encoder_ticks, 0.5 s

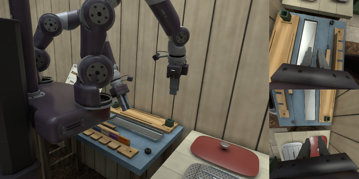R joints 34 3 14 121 20 34 29, 361 -341 1099, 25 6 -97, 95 19 25, 28. L joints -29 25 34 103 86 26 36, 359 -89 949, 1 -50 -87, -100 3 -3, 20. Torso joints 769. Base. Camera -296 -601 1277, 79 56 -26, 59 -81 5
2434,2077,2213,3421,2273,2432,2376,28,1715,2328,2437,3217,3023,2339,2457,20,769,0,0,2048

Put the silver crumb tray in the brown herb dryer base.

2503,2123,2242,3409,2538,2373,2581,28,1678,2399,2499,3116,3126,2350,2398,20,773,0,0,2048
